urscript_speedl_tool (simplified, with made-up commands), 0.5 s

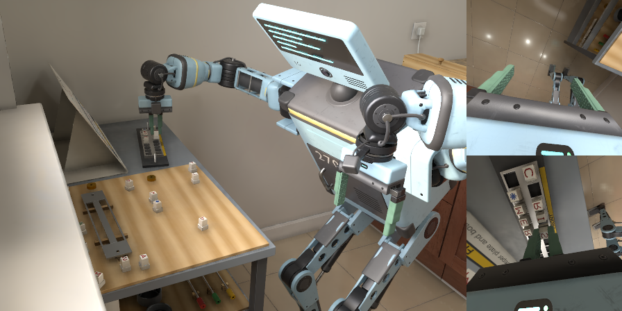R -250 633 1504, -1 100 -1, 97 1 24, 15. L 261 468 743, 0 100 0, -57 0 82, 110. Base. Camera 697, 1 43 90, 100 -3 0

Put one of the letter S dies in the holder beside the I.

right: speedl(in_tool([-0.001, -0.001, 0.017, 0.00, 0.00, 0.00]), a=5)
right: rq_move(255)
left: speedl(in_tool([0.000, 0.000, 0.000, 0.00, 0.00, 0.00]), a=5)
left: rq_move(0)
set_base([0.000, 0.000, 0.000])
